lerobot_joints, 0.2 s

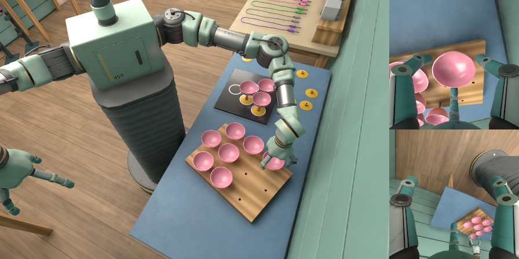R joints 122 58 -102 106 -114 125 59, 438 -329 385, 0 0 -100, -57 82 0, 142, tips 0 -82 147, 71 41 147, -71 41 147. L joints 82 51 -99 74 -117 88 39, 551 400 96, 0 0 -100, 76 65 0, 94, tips 0 55 147, 47 -28 147, -47 -27 147. Torso joints 387. Base. Camera 808 15 952, -52 15 -84, 39 92 -8
{"right_j1.pos": 122.1, "right_j2.pos": 58.1, "right_j3.pos": -101.7, "right_j4.pos": 105.6, "right_j5.pos": -113.7, "right_j6.pos": 125.1, "right_j7.pos": 58.8, "right_grip.pos": 100, "right_thumb_x.pos": 0.0, "right_thumb_y.pos": -81.8, "right_thumb_z.pos": 146.7, "right_index_x.pos": 70.7, "right_index_y.pos": 40.8, "right_index_z.pos": 146.7, "right_middle_x.pos": -70.7, "right_middle_y.pos": 40.8, "right_middle_z.pos": 146.7, "left_j1.pos": 82.0, "left_j2.pos": 50.8, "left_j3.pos": -98.9, "left_j4.pos": 74.4, "left_j5.pos": -116.9, "left_j6.pos": 88.2, "left_j7.pos": 38.7, "left_grip.pos": 66, "left_thumb_x.pos": 0.0, "left_thumb_y.pos": 55.0, "left_thumb_z.pos": 146.5, "left_index_x.pos": 47.2, "left_index_y.pos": -27.7, "left_index_z.pos": 146.9, "left_middle_x.pos": -47.4, "left_middle_y.pos": -27.1, "left_middle_z.pos": 146.9, "t1.pos": 387.3, "forward.pos": 0.0, "left.pos": 0.0, "turn_left.pos": 0.0}

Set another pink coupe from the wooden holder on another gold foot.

{"right_j1.pos": 122.1, "right_j2.pos": 58.1, "right_j3.pos": -101.7, "right_j4.pos": 105.6, "right_j5.pos": -113.7, "right_j6.pos": 125.1, "right_j7.pos": 58.8, "right_grip.pos": 100, "right_thumb_x.pos": 0.0, "right_thumb_y.pos": -81.8, "right_thumb_z.pos": 146.7, "right_index_x.pos": 70.7, "right_index_y.pos": 40.8, "right_index_z.pos": 146.8, "right_middle_x.pos": -70.7, "right_middle_y.pos": 40.8, "right_middle_z.pos": 146.8, "left_j1.pos": 82.0, "left_j2.pos": 50.8, "left_j3.pos": -98.9, "left_j4.pos": 74.4, "left_j5.pos": -116.9, "left_j6.pos": 88.1, "left_j7.pos": 38.7, "left_grip.pos": 62, "left_thumb_x.pos": 0.0, "left_thumb_y.pos": 50.0, "left_thumb_z.pos": 146.5, "left_index_x.pos": 44.2, "left_index_y.pos": -25.7, "left_index_z.pos": 146.9, "left_middle_x.pos": -44.4, "left_middle_y.pos": -25.1, "left_middle_z.pos": 146.9, "t1.pos": 387.3, "forward.pos": 0.1, "left.pos": -0.1, "turn_left.pos": 0.0}
